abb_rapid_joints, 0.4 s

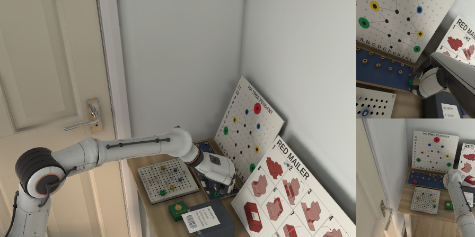R joints 19 12 97 -36 45 34, 661 -248 46, 4 3 -100, 66 -75 1, 9, tips 21 44 177, 26 87 178, 5 62 106, -14 57 93, -30 55 84. Torso joints 278. Base. Camera -246 -789 1169, 63 48 -61, 60 -80 -2
MoveAbsJ [19.3,12.3,97.3,-36.4,44.6,33.8], vmax, fine, tool0;
g_MoveTo 8.9;
Set_thumb [21.1,44.4,177.1];
Set_index [25.7,87.1,178.4];
Set_middle [5.1,62.1,106.1];
Set_ring [-14.4,56.7,93.4];
Set_little [-30.5,55.0,84.4];
Set_torso [278.2];
Set_base [0.0,0.0,0.0];

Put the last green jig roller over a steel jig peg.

MoveAbsJ [19.3,13.5,98.1,-36.9,42.4,35.8], vmax, fine, tool0;
g_MoveTo 8.8;
Set_thumb [21.0,44.6,177.0];
Set_index [26.6,88.2,178.5];
Set_middle [2.6,61.9,105.3];
Set_ring [-14.5,56.7,93.4];
Set_little [-29.9,55.0,83.9];
Set_base [-0.1,0.0,0.0];
